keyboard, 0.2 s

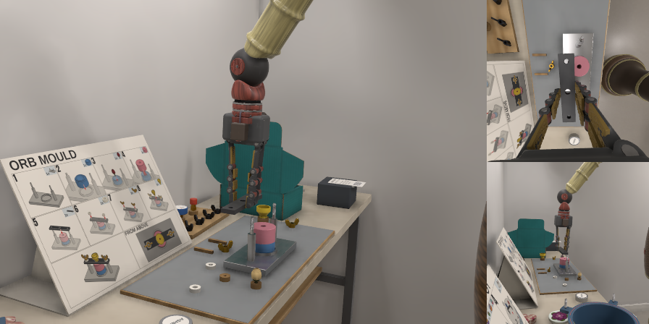R 8 273 1047, -1 100 0, 92 1 -39, 32. Camera 1259, 1 19 98, 100 -4 0

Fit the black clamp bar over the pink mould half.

> d30 r3 w17 e1 x8
